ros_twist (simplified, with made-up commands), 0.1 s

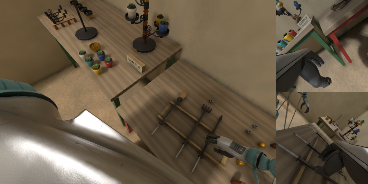R 386 -227 706, 6 10 -99, 28 95 12, 28, tips 15 26 124, 21 68 125, 4 69 125. L 95 419 611, 0 0 -100, -100 0 0, 49, tips 15 -15 124, 21 -79 126, 4 -79 125. Base. Head 33 59. Camera 146 37 1296, 44 28 -85, 54 -84 0

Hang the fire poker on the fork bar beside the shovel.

right_twist: {linear: {x: 0.003, y: 0.012, z: -0.001}, angular: {x: -0.28, y: -0.02, z: 0.32}}
right_gripper: {position: 0.028}
right_thumb: {thumb_x: 0.000, thumb_y: 0.000, thumb_z: 0.000}
right_index: {index_x: 0.000, index_y: 0.000, index_z: 0.000}
right_middle: {middle_x: 0.000, middle_y: 0.000, middle_z: 0.000}
left_twist: {linear: {x: 0.000, y: 0.000, z: 0.000}, angular: {x: 0.00, y: 0.00, z: 0.00}}
left_gripper: {position: 0.049}
left_thumb: {thumb_x: 0.000, thumb_y: 0.000, thumb_z: 0.000}
left_index: {index_x: 0.000, index_y: 0.000, index_z: 0.000}
left_middle: {middle_x: 0.000, middle_y: 0.000, middle_z: 0.000}
cmd_vel: {linear: {x: 0.000, y: 0.000}, angular: {z: 0.00}}
head: {pan: 0.00, tilt: 0.00}
